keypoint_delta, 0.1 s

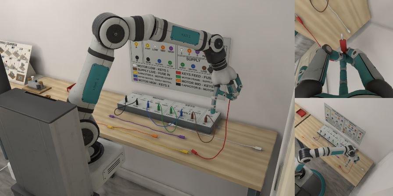R 326 541 998, 37 93 -6, 75 -34 -57, 0, tips 0 -4 133, 9 -3 147, 5 4 134, -6 5 134, -110 -36 131. Base. Camera 814, -2 46 89, 100 5 0

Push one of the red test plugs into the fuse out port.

R486522544513497497528485499t500516483i487504492m487486484r513485483l498499498 B500500500
